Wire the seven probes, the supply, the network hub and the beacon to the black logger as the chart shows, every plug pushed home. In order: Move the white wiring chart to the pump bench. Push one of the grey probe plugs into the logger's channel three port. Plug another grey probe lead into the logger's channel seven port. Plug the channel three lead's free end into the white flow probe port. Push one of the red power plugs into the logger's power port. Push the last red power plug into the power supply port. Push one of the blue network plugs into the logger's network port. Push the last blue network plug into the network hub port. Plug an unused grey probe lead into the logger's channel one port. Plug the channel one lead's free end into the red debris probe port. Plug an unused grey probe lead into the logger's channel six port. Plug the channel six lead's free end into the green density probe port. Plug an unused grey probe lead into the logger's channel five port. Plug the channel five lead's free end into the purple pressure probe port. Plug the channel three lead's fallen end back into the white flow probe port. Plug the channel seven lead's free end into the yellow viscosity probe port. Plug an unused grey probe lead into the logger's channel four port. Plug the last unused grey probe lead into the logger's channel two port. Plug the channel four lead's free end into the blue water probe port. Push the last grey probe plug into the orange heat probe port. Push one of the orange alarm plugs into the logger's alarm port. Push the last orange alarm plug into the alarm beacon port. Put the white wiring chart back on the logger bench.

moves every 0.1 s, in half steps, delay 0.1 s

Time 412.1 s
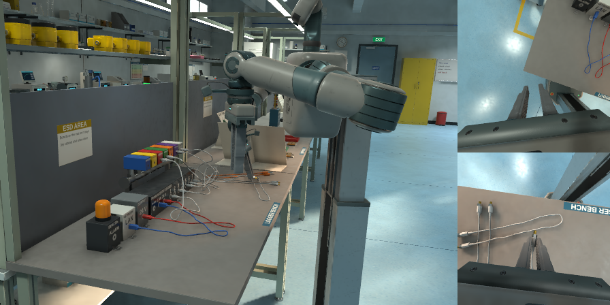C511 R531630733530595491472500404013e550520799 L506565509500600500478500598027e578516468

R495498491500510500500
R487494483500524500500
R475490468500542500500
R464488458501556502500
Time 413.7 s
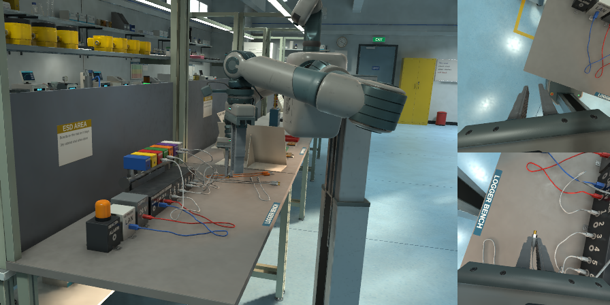C511 R502621702494595470402500520013e539527796 L506565509500600500478500598027e578516468

R436476439500580500500
R434474439500580500500
R433474437500580500500
R433474437500578500500
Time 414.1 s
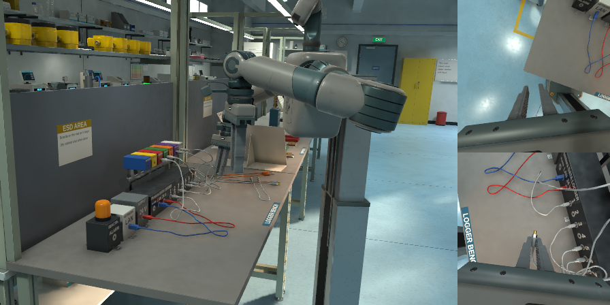C511 R490617691481595476423500564013e526537789 L506565509500600500478500598027e578516468

R434474439500578500500
R436474441501578502500
R439474444501574502500
R447478448501568502500e416546398
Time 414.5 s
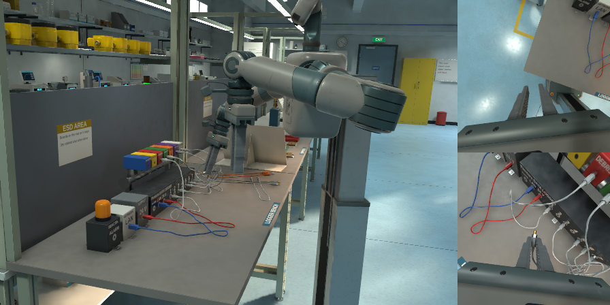C511 R477612680472595488462500593013e509550774 L506565509500600500478500598027e578516468

R458482460500554500500
R471486471500540500500
R486492485500522500500
hold
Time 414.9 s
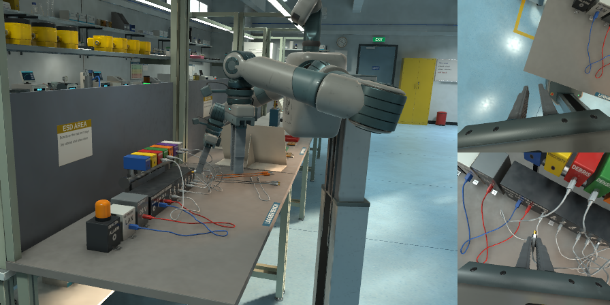C511 R470610672470595498494500600013e497556759 L506565508500600500478500598027e578516468

hold
hold
hold
R487490499500506500500
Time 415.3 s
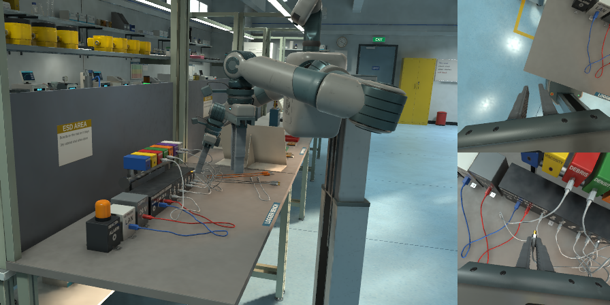C511 R469609672469595499496500600013e496557757 L506565509500600500478500598027e578516468

R468478496500514500500
R442464491500524500500
R424454488500530500500e448464460
R409452487501534502500e439448459
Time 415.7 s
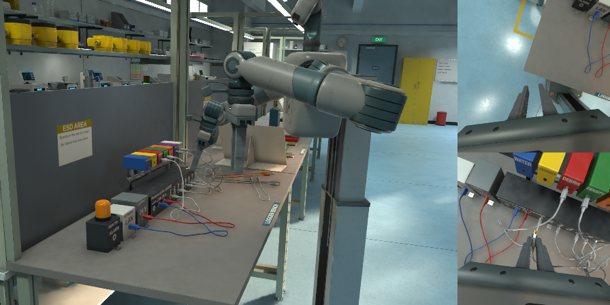C511 R462605671470595502506500600013e492556754 L506565509500600500478500598027e578516468

R404456491501534502500e444448461
R410474498499526502500
R421492505499516502500
R439506511499508502500
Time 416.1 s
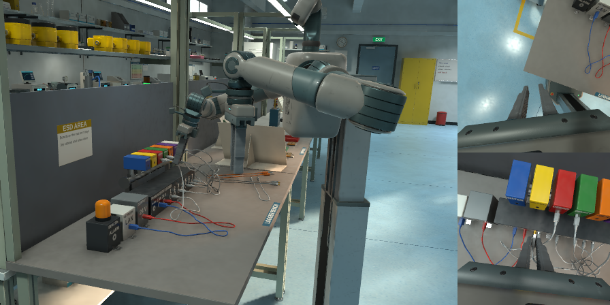C511 R445599669470595508524500597013e483548747 L506565508500600500478500598027e578516468

R456512512
R475508509
hold
R499500502
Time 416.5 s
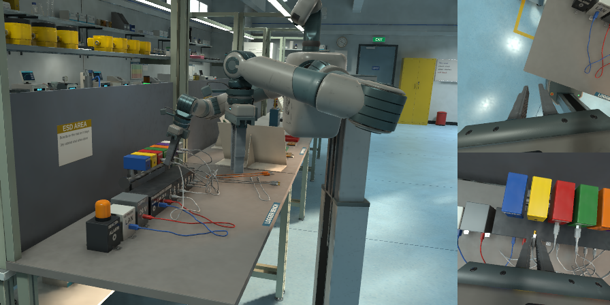C511 R437601671470595508526500596013e482548746 L506565509500600500478500598027e578516468

hold
hold
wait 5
R489498505
R475498507
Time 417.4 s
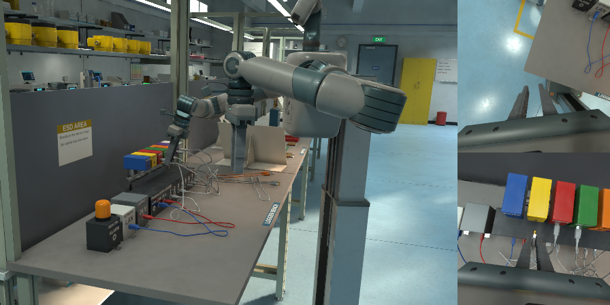C511 R437601671470595508526500596013e482548746 L506565508500600500478500598027e578516468

R467498509
R467498509
R473498507
R477498508
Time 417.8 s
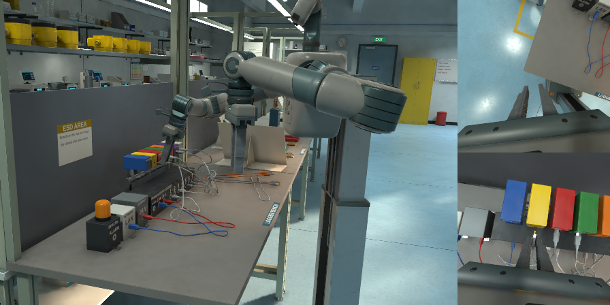C511 R432601672470595508526500596013e482547746 L506565509500600500478500598027e578516468

R481498507
R479500508
R477500508
R475500509501502502500
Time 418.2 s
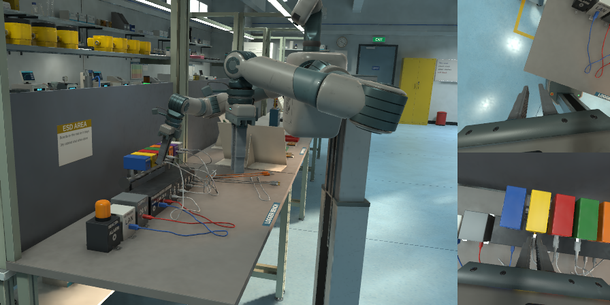C511 R429601673470595508526500597013e481546745 L506565508500600500478500598027e578516468

R476500511
hold
hold
hold
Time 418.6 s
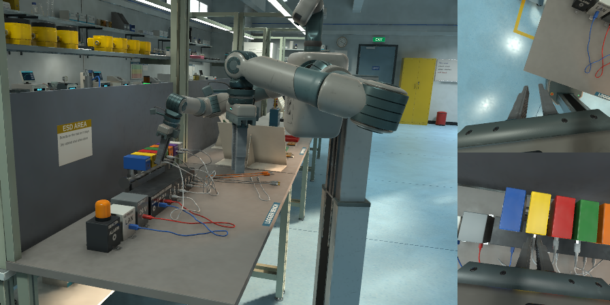C511 R428601673472596508526500596013e481546745 L506565508500600500478500598027e578515468

hold
R489500507
R495500505499502504515
hold
R501500502501500502500
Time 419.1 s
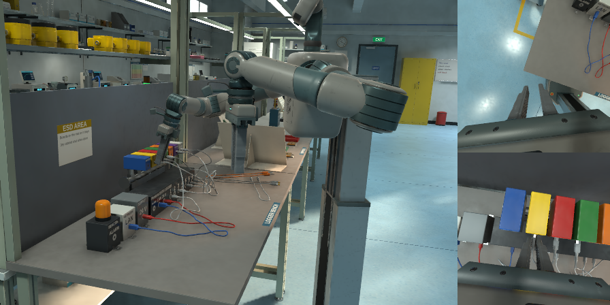C511 R427601673471595508527500596024e481546745 L506565508500600500478500598027e577515468

hold
hold
hold
hold
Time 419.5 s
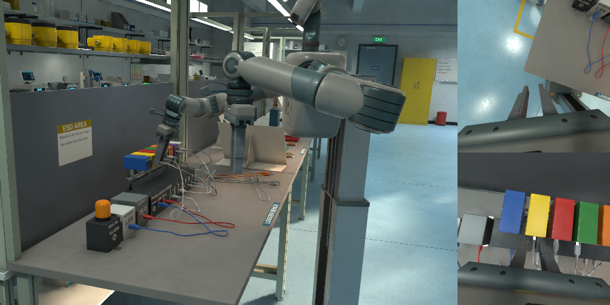C511 R427601673470595508527500596028e481546745 L506565509500600500478500598027e578516468

hold
hold
hold
R509480502
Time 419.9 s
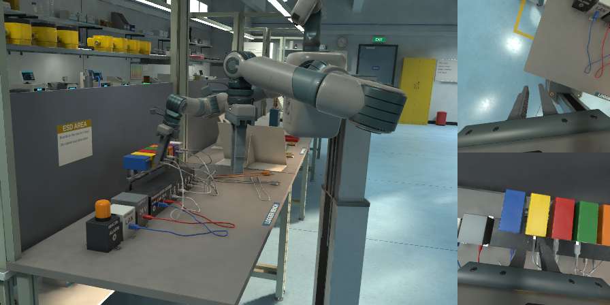C511 R427601673470595509527500596028e481546745 L506565509500600500478500598027e578516468

R516460500e492478502
R529446494
R549448489
R578460483e492478502
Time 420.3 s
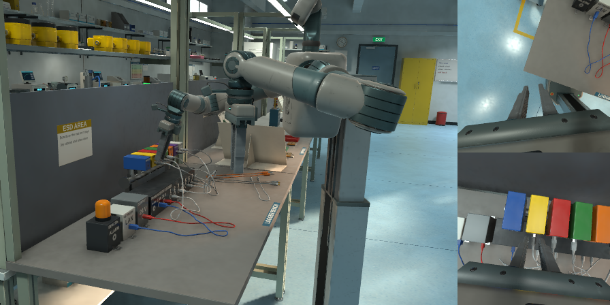C511 R429596673470595508527500596028e480543745 L506565509500600500478500598027e578516468

R603472484499502498500e488454509
R610484509499510496500e497446528
R601492545498520492500e511442549
R584498589496530486500e541458580
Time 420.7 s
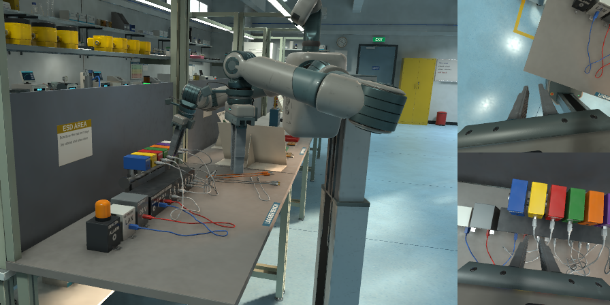C511 R445590670470595509529500596028e479537747 L506565508500600500478500598027e578516468

R568504620494536485500e567470602
R560506637494540485500
R559506641494540487500
R561504641495538491500
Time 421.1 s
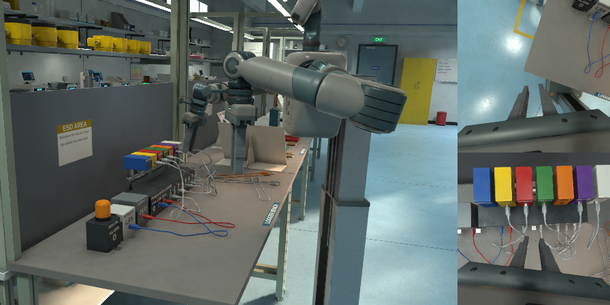C511 R458590688479597511547501588028e489531764 L506565509500600500478500598027e578516468

R561504639497534497500
R562504636499532498500
R563502638502530499500
R562502636501530498500
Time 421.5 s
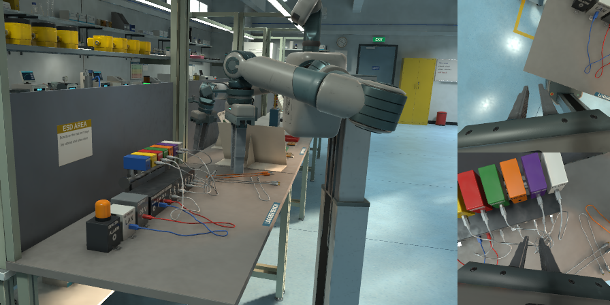C511 R469591714485598512566501575028e511527784 L506565509500600500478500598027e578516468

R562502636500530500500
R562504636500532500500
R564504636500532500500
R563506632502530499500
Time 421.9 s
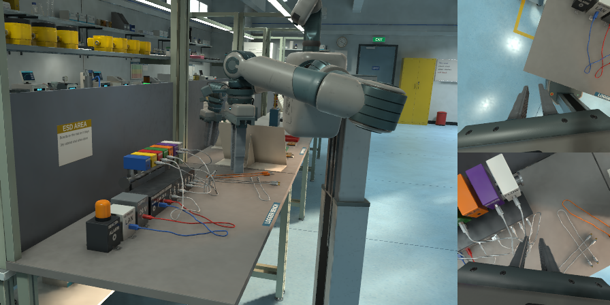C511 R480592738488598515579500561028e537519797 L506565509500600500478500598027e578516468

R568510627504530501500
R573518617507530502500
R578526605510528506500
R587538590514528506500
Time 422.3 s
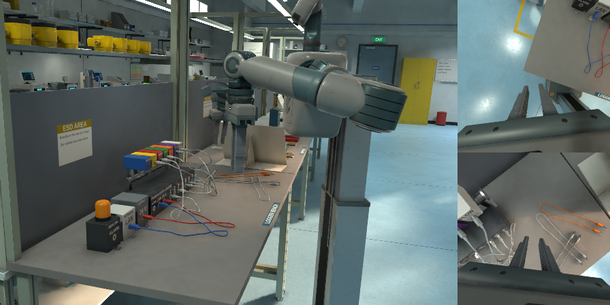C511 R491594761491598519589500545028e561507801 L506565509500600500478500598027e578516468

R594548578519528507500e565468497
R601560566525526508500
R606568554527526507500
R613574544531526506500
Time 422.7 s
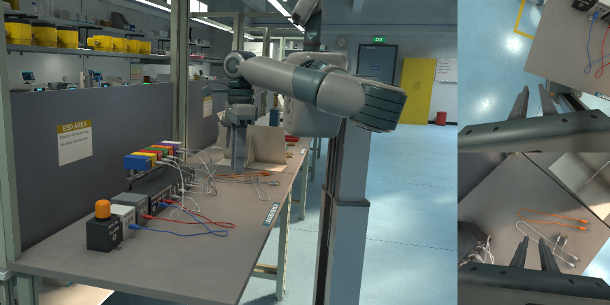C511 R508603777491595531596500529028e574500801 L506565509500600500478500598027e578516468

R614578537533526506500
R606576531531522506500
R592572527526518503500
R563562518517512502500
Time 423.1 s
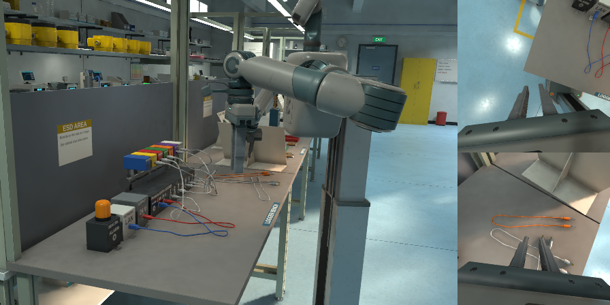C511 R527617784493586550599500514028e571503801 L506565509500600500478500598027e578516468

R534550509511508501500
R513530503
hold
hold
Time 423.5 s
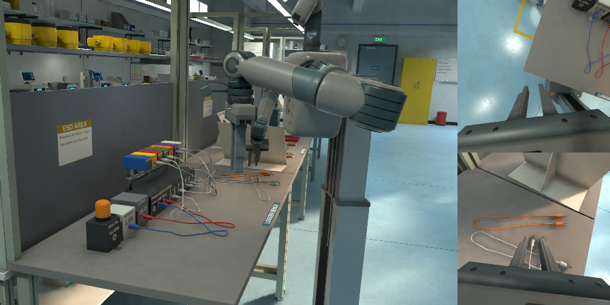C511 R535627786495582557600500508028e564511801 L506565509500600500478500598027e578516468

hold
hold
hold
hold
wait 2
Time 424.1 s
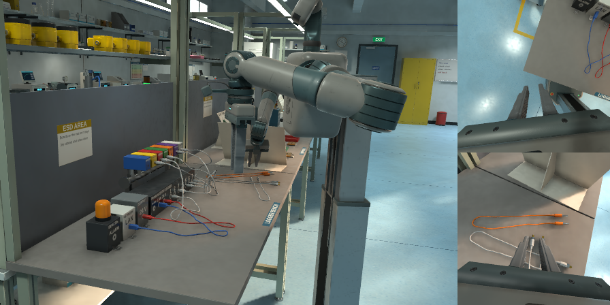C511 R536627786496582557600500508028e564512801 L506565509500600500478500598027e578516468

R499516504
R499536511500502500500
R497560519500504500500
R498572523498506501500
R499568521
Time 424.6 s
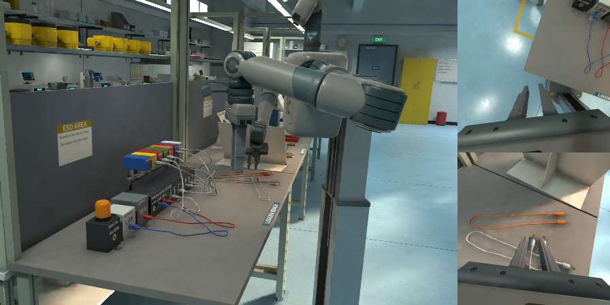C511 R535633788496582557600500506028e561515801 L506565509500600500478500598027e578516468

R499556513
R502546506
R502538501
R502524499
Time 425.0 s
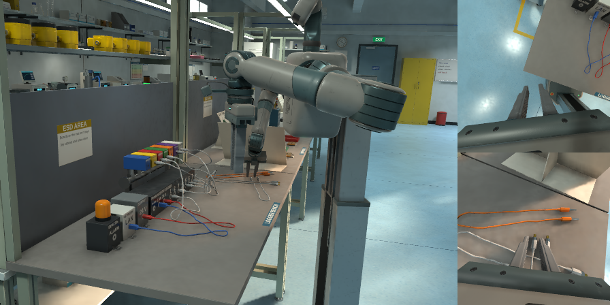C511 R535644791497582557600500505028e557522800 L506565509500600500478500598027e578516468

R501510498500500500500
hold
hold
hold
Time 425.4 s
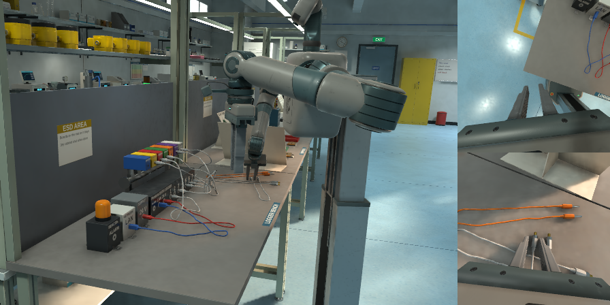C511 R535647791497582557600500504028e555524800 L506565509500600500478500598027e578516468

R502498501500500500472
hold
hold
hold
R501490498
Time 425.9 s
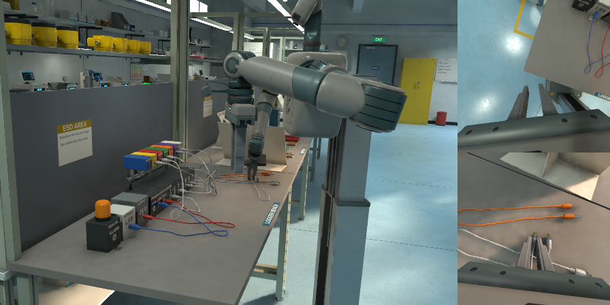C511 R535647791497582557600500504014e555524800 L506565509500600500478500598027e578516468

R502472493
R501448489
R502426485
R502420485
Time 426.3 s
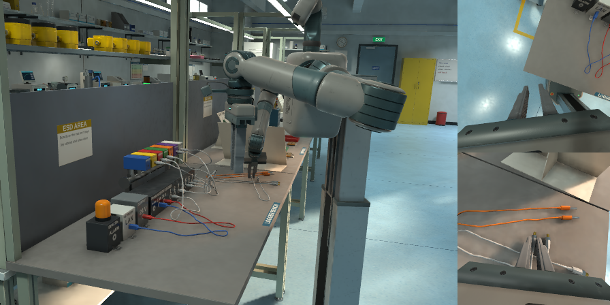C511 R535643790497582557600500505014e557521800 L506565509500600500478500598027e578516468

R502430485
R501454489
R501476496
R502492499
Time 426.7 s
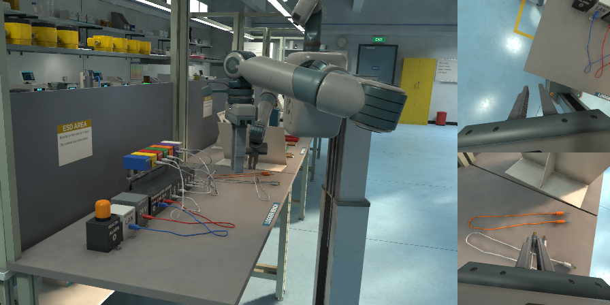C511 R535630787497582557600500504014e562514801 L506565509500600500478500598027e578516468

hold
hold
hold
hold
hold
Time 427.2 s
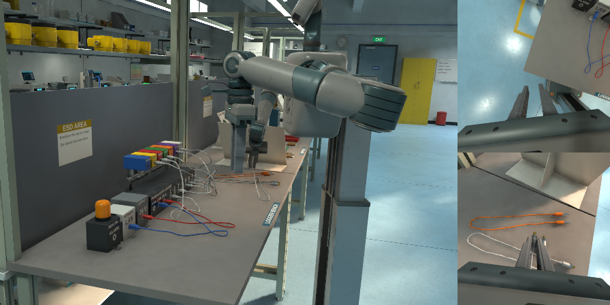C511 R535630787497582557600500504014e562513801 L506565509500600500478500598027e578516468

hold
R502500499
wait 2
R502494501 L502494499
R502482499e500484500 L502482499e500484500
R502464499e500466500 L502464499e500468500
R502446499e502450499 L502446499e498452501
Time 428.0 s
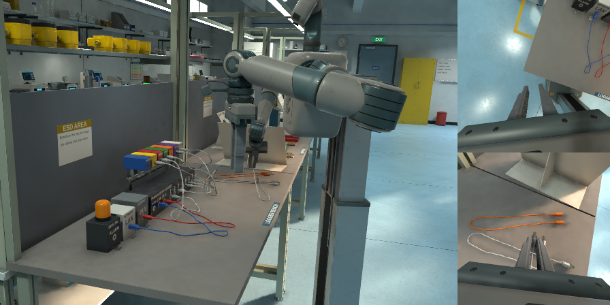C511 R535629787497582557600500504014e563512801 L506564509500600500478500598027e578515468

R502438499e506442500 L504438501e498446501
R502438499e504444501 L502438501e498446501
R502444499e502446499 L502444501e498446501
R502454499e494454500 L502454499e500448500
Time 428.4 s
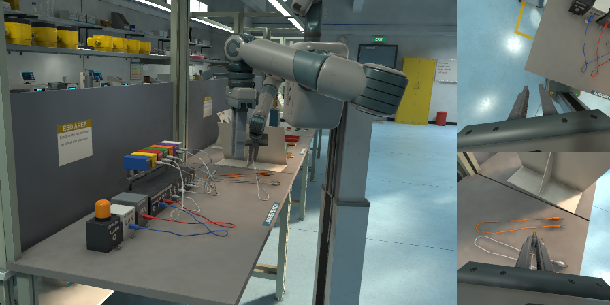C511 R535618787497582557600500504014e564503801 L506553509500600500478500598027e577506468

R500470500e491466498 L502468499e504458501
R502486499
hold
hold
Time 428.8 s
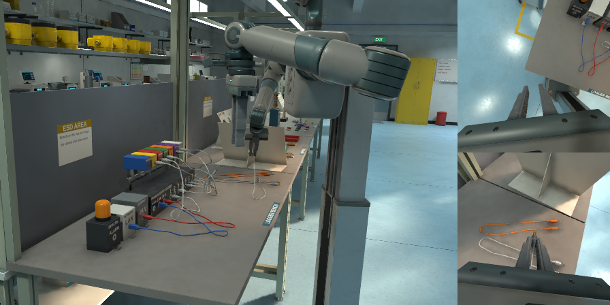C511 R535612787497582557600500504014e562496801 L506547509500600500478500598027e578498468

hold
hold
hold
R496502478494492500500
R491506453485482498500
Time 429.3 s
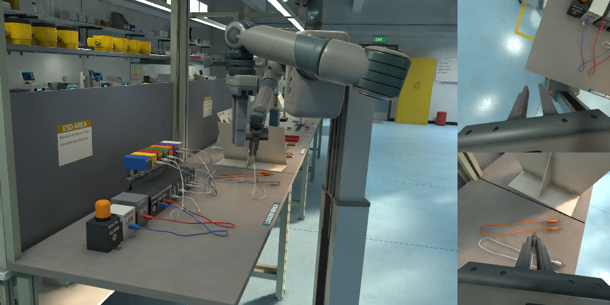C511 R535612787497582557600500505014e562496801 L506547509500600500478500598027e578498468

R483512414472468495500
R476516382462458492500
R470520359456450489500
R470522344453444486500
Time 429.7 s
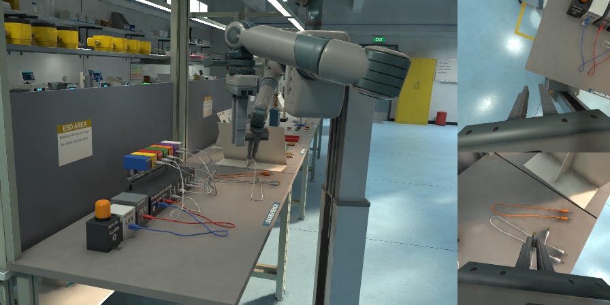C511 R531615771491591541597499525014e562496801 L506547509500600500478500598027e578498468

R470520342455442481500
R466518344461440479500
R457514350472438483500
R448510356483438490500
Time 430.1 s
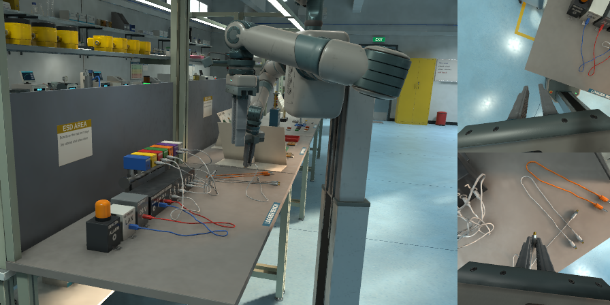C511 R525619743492599513581499558014e555502800 L506547509500600500478500598027e578498468

R434506365496436499500
R423502370507436511500e369602438
R412498377512438522500e366602418
R406496385517444531500e374596412
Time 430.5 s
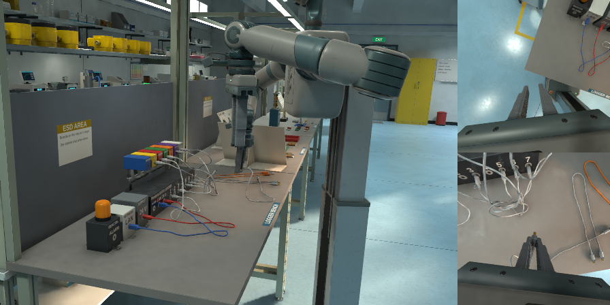C511 R512620718488599507552500586014e536519793 L506547509500600500478500598027e578498468

R404496400517458539500e399590409
R407494418516472545500e422584413
R427492443514484542500e450568431
R447494465509492535500e470550450
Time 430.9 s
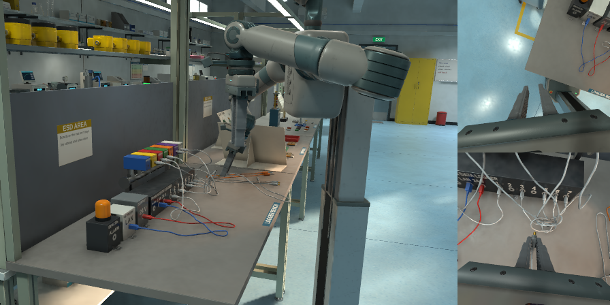C511 R495619700463592511529500596014e516535777 L506547508500600500478500598027e578498468

R471496485504498522500
R488498495
hold
hold
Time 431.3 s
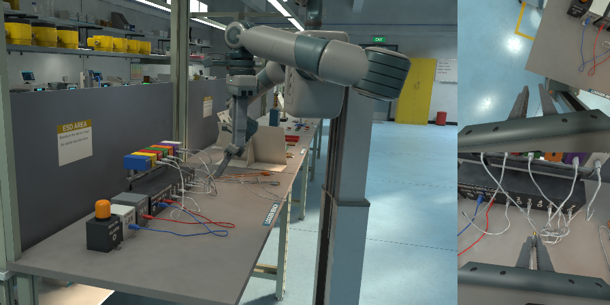C511 R490619697452587513527500596014e512542770 L506547508500600500478500598027e578499468

hold
hold
hold
R501500504
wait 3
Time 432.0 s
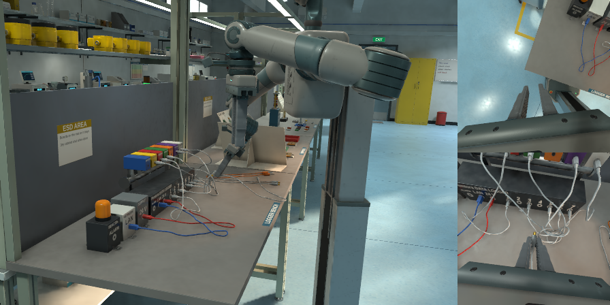C511 R490619697452587513527500596014e512542771 L506547508500600500478500598027e578499468

R483490507499500498500
R464484512499500496500
R439474519498500492500
R425472522497500490500e479438520
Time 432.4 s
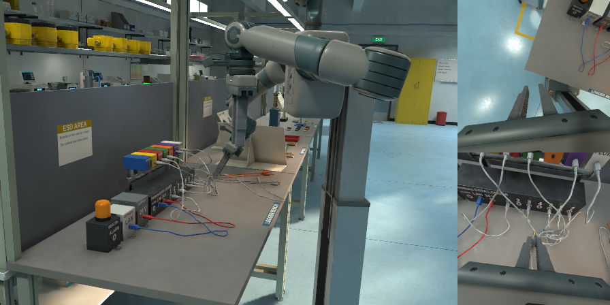C511 R487618698453587513527500596014e512540772 L506547508500600500478500598027e578499468

R421480522497500488500e478440516
R423494521496500486500e478446512
R429514519496500485500
R434530518494500485500
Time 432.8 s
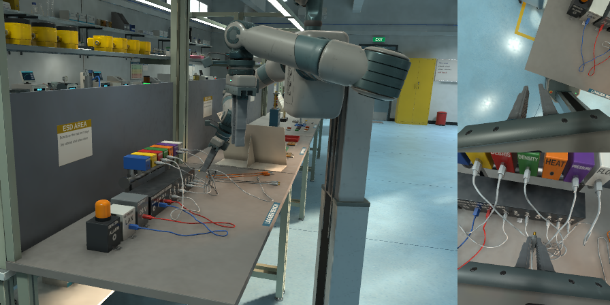C511 R473615702459591512527499596014e508529775 L506547509500600500478500598027e578499468

R446544517
R459550515498500501500
R475554515503500510500
R488556516505500519500
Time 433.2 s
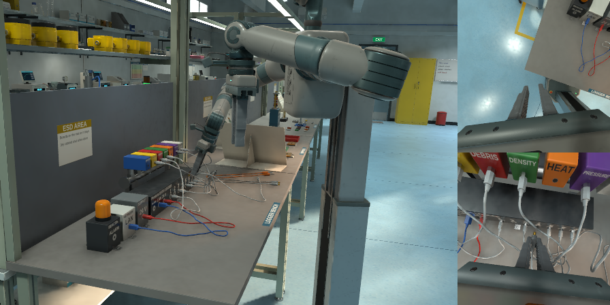C511 R462622705465593510527500596014e506528774 L506547509500600500478500598027e578499468

R496558516507500525500e515546488
R498558517507500527500
R500554515507500525500
R501546512506500521500
